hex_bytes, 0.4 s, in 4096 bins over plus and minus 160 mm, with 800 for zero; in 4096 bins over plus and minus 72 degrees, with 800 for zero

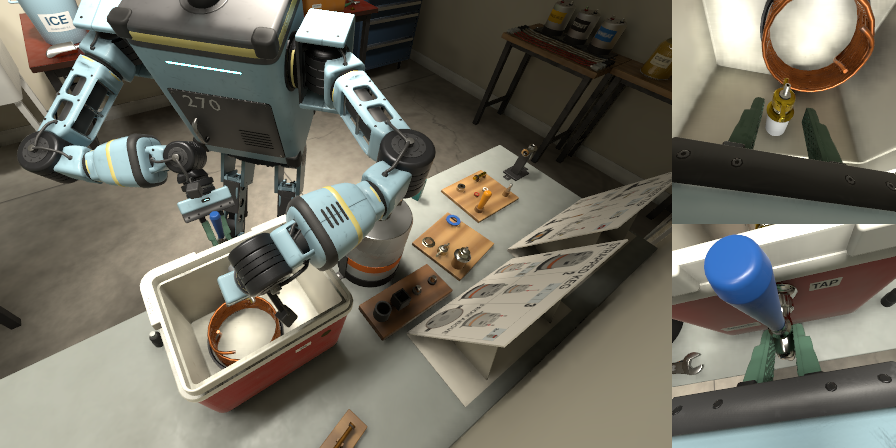R -227 629 463, 37 73 -57, -83 -2 -56, 21. L -137 592 327, -26 91 32, -85 -5 -53, 44. Base. Camera 1542, 4 76 65, 100 -6 0

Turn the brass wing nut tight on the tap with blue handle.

800800800800800800FF077E82B6FC9318B3740F59800800800
